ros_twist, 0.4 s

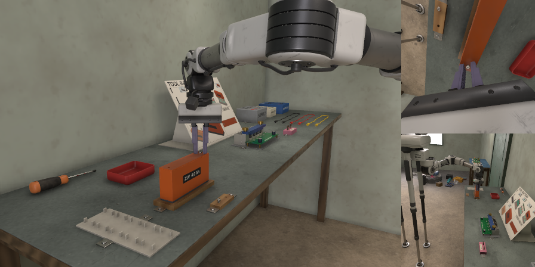R 744 93 105, 0 0 -100, 84 54 0, 14. Base. Camera 318 763 323, 52 -82 -22, -85 -53 -1

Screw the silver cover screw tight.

twist: {linear: {x: 0.001, y: -0.001, z: 0.000}, angular: {x: 0.00, y: 0.00, z: 0.02}}
gripper: {position: 0.000}
cmd_vel: {linear: {x: 0.000, y: 0.000}, angular: {z: 0.000}}
